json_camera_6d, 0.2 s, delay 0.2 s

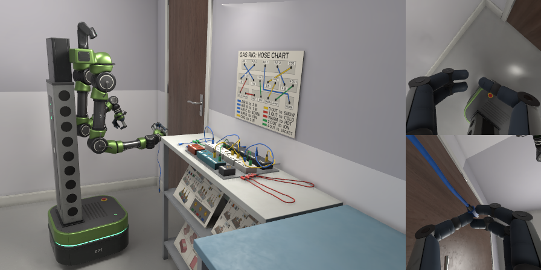R -313 -77 2289, -9 -65 76, -88 -30 -36, 0, tips 0 -9 129, 12 12 132, -12 1 127. L -671 -51 2540, -12 83 55, 86 37 -36, 16, tips 0 17 130, 12 -16 131, -12 -16 130. Base. Camera 1334, 3 -97 -24
{"right": {"position": [-0.313, -0.077, 2.289], "rotation": [-0.462, 0.701, 0.544, -0.882, -0.299, -0.364], "gripper": 0.000, "thumb": [0.000, -0.009, 0.129], "index": [0.012, 0.012, 0.132], "middle": [-0.012, 0.001, 0.127]}, "left": {"position": [-0.671, -0.051, 2.540], "rotation": [0.499, -0.427, 0.754, 0.858, 0.368, -0.359], "gripper": 0.016, "thumb": [0.000, 0.017, 0.130], "index": [0.012, -0.016, 0.131], "middle": [-0.012, -0.016, 0.130]}, "base": [0.000, 0.000, 0.000]}

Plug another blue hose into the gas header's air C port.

{"right": {"position": [-0.313, -0.083, 2.288], "rotation": [-0.463, 0.700, 0.544, -0.882, -0.299, -0.365], "gripper": 0.000, "thumb": [0.000, -0.003, 0.127], "index": [0.012, -0.004, 0.119], "middle": [-0.012, 0.000, 0.126]}, "left": {"position": [-0.671, -0.056, 2.538], "rotation": [0.499, -0.427, 0.754, 0.858, 0.368, -0.359], "gripper": 0.016, "thumb": [0.000, 0.018, 0.130], "index": [0.012, -0.016, 0.131], "middle": [-0.012, -0.015, 0.131]}, "base": [0.000, 0.000, 0.000]}
